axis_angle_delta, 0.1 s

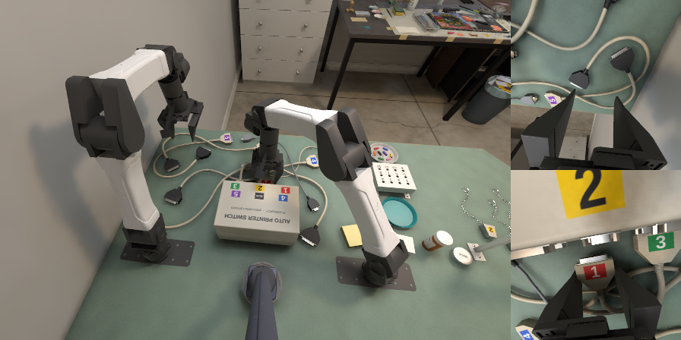R 299 10 21, -26 -1 -96, -2 100 0, 53. L 395 297 118, 6 1 -100, 6 100 1, 66. Camera -87 7 636, 58 6 -81, 10 -100 0

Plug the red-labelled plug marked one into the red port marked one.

right position: 0.2 -3.0 0.1; rotation: 0.77 -0.11 -0.63 0.6; gripper: 4.3
left position: 0.0 0.0 0.0; rotation: -0.05 0.44 0.90 0.1
